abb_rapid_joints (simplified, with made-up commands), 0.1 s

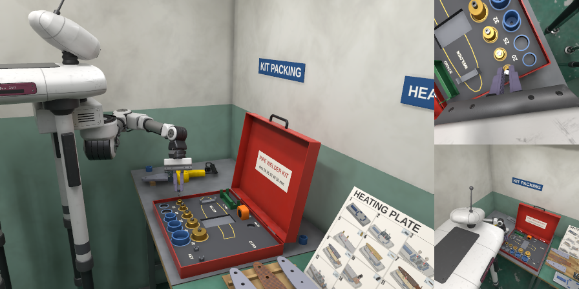R joints -66 92 89 141 72 70 43, 507 -109 93, -17 -38 -91, -91 42 -1, 12. Torso joints 586. Base. Camera -6 -1250 676, 49 82 -30, 86 -51 1
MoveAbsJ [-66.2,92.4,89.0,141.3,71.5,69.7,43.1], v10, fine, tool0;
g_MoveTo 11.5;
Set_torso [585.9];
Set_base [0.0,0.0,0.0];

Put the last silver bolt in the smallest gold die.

MoveAbsJ [-65.9,92.2,89.5,141.2,72.1,69.4,42.9], v20, fine, tool0;
g_MoveTo 0.3;
